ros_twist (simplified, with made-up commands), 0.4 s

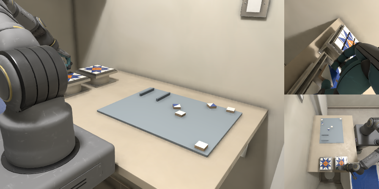R 403 439 73, 0 0 -100, 100 0 0, 12, tips 14 21 91, 14 55 92, 5 37 53. Base. Camera -129 -400 346, 74 57 -36, 62 -78 3

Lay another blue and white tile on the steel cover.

twist: {linear: {x: -0.001, y: 0.000, z: -0.017}, angular: {x: 0.00, y: 0.00, z: 0.00}}
gripper: {position: 0.000}
thumb: {thumb_x: 0.000, thumb_y: -0.009, thumb_z: 0.003}
index: {index_x: -0.003, index_y: 0.014, index_z: 0.005}
middle: {middle_x: 0.000, middle_y: 0.000, middle_z: 0.000}
cmd_vel: {linear: {x: 0.000, y: 0.000}, angular: {z: 0.000}}
